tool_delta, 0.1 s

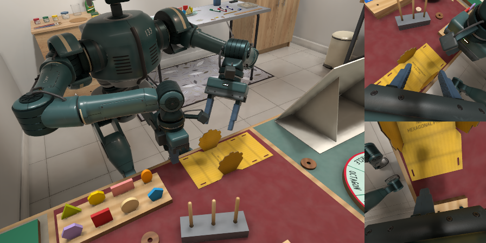R -55 512 505, -3 100 -1, 42 0 -91, 0. L 75 431 558, -29 80 -53, -88 -1 47, 63. Base. Camera 554, -4 60 80, 100 6 0

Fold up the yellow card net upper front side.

R500500505 L502494502488501516500 B500500500
